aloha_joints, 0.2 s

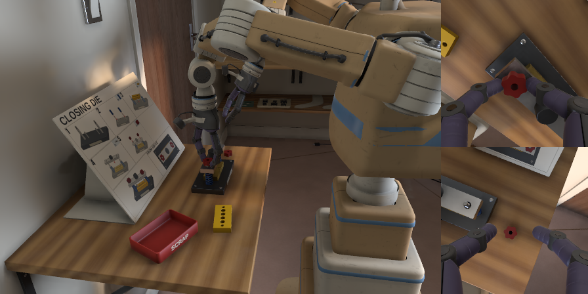R joints 122 27 -118 129 -57 -18 -102, 417 -159 916, 47 18 -87, 35 -94 0, 40, tips 0 -28 146, 0 28 146. L joints 108 -8 -114 69 -71 24 -54, 430 51 870, 0 0 -100, 76 -65 0, 23, tips 0 20 145, 0 -20 146. Torso joints 438. Base. Camera 211 862 1301, 20 -88 -43, -98 -20 -4
[1.889, -0.133, -1.991, 1.200, -1.238, 0.422, -0.935, 0.18, 0.000, 0.020, 0.145, 0.000, -0.020, 0.146, 2.125, 0.475, -2.068, 2.260, -0.987, -0.316, -1.787, 0.32, 0.000, -0.028, 0.146, 0.000, 0.028, 0.146, 0.438, 0.000, 0.000, 0.000]

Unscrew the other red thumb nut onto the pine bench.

[1.889, -0.135, -1.985, 1.185, -1.250, 0.425, -0.415, 0.07, 0.000, 0.005, 0.139, 0.000, 0.004, 0.136, 2.129, 0.476, -2.066, 2.261, -0.988, -0.311, -1.786, 0.32, 0.000, -0.028, 0.146, 0.000, 0.029, 0.146, 0.437, 0.000, 0.000, 0.000]
